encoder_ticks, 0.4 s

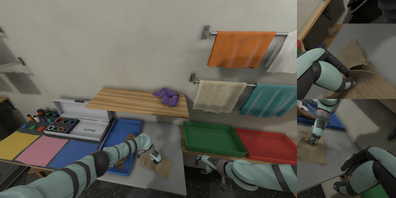R joints 63 73 -110 119 163 22 -82, 356 -211 162, -2 20 -98, 84 54 9, 24, tips 13 21 104, 18 58 105, 3 58 105. L joints 43 9 -56 41 106 -68 -72, 409 10 13, 0 0 -100, 29 96 0, 0, tips 11 -31 104, 14 -42 105, 6 -37 54. Torso joints 402. Base. Head 9 36. Camera 84 12 771, 80 12 -59, 15 -99 0
2770,2876,801,3399,3906,2303,1120,24,13,21,104,18,58,105,3,58,105,2536,2148,1410,2510,3249,1279,1225,0,11,-31,104,14,-42,105,6,-37,54,402,0,0,2048,2145,2453

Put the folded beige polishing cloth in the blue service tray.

2771,2876,800,3399,3907,2304,1119,24,13,21,104,17,58,105,3,58,105,2534,2157,1408,2529,3247,1276,1239,0,16,-61,89,21,-14,88,6,-37,53,402,0,0,2048,2145,2454
